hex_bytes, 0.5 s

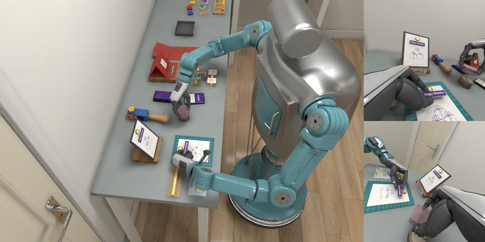R -49 1071 903, 18 96 -23, -79 0 -61, 27, tips 15 17 124, 15 72 125, 6 45 63. L -45 1135 726, 13 57 81, 99 -1 -16, 5, tips 15 -32 124, 16 -58 126, 6 -45 63. Base. Camera 1157, -4 78 62, 100 5 0

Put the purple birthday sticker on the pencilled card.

800800800800800800E1F8008008008008008008008008007B780082E84F7EA7DCFFF800800800800800800800800800800800800
